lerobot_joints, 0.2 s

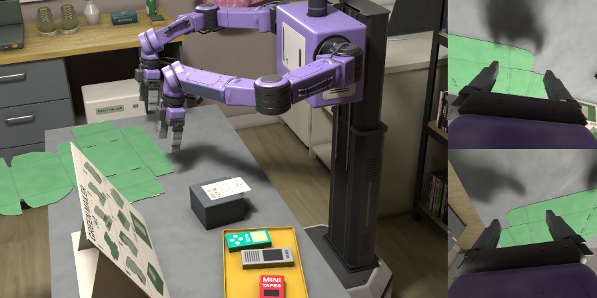R joints 88 42 93 89 -66 -98 70, 588 -181 108, 17 6 -98, -13 99 4, 94. L joints 90 32 87 90 -70 -97 99, 573 102 91, 19 0 -98, -16 99 -3, 94. Torso joints 722. Base. Camera 808 1725 923, -21 -86 -47, -96 27 -5
{"right_j1.pos": 87.5, "right_j2.pos": 42.2, "right_j3.pos": 92.7, "right_j4.pos": 89.5, "right_j5.pos": -66.4, "right_j6.pos": -98.4, "right_j7.pos": 70.1, "right_grip.pos": 100, "left_j1.pos": 89.5, "left_j2.pos": 31.6, "left_j3.pos": 87.2, "left_j4.pos": 90.1, "left_j5.pos": -70.5, "left_j6.pos": -97.3, "left_j7.pos": 98.8, "left_grip.pos": 100, "t1.pos": 722.1, "forward.pos": 0.0, "left.pos": 0.0, "turn_left.pos": 0.0}

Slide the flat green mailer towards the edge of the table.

{"right_j1.pos": 82.8, "right_j2.pos": 36.3, "right_j3.pos": 95.0, "right_j4.pos": 74.8, "right_j5.pos": -71.6, "right_j6.pos": -92.1, "right_j7.pos": 56.2, "right_grip.pos": 100, "left_j1.pos": 87.6, "left_j2.pos": 29.0, "left_j3.pos": 87.2, "left_j4.pos": 85.2, "left_j5.pos": -73.7, "left_j6.pos": -93.6, "left_j7.pos": 96.5, "left_grip.pos": 100, "t1.pos": 722.2, "forward.pos": 0.0, "left.pos": 0.0, "turn_left.pos": 0.0}
